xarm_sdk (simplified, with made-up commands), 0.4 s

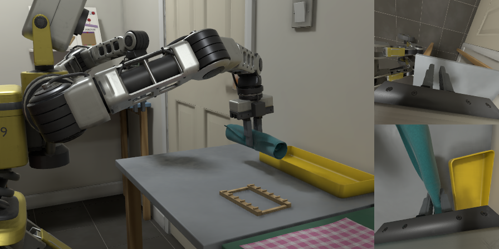R 566 -50 83, 10 0 -100, 99 2 10, 17. L 325 242 151, 0 0 -100, 100 3 0, 14. Base. Camera -8 -978 347, 37 91 -20, 93 -38 -1
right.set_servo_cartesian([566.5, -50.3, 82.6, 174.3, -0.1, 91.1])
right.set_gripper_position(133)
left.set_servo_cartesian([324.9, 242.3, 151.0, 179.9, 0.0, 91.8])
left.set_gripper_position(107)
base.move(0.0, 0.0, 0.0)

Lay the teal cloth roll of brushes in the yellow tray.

right.set_servo_cartesian([635.7, -116.0, 80.6, 169.4, -0.1, 90.5])
right.set_gripper_position(64)
left.set_servo_cartesian([324.9, 242.4, 150.9, 180.0, 0.0, 91.8])
base.move(-0.1, 0.0, 0.0)
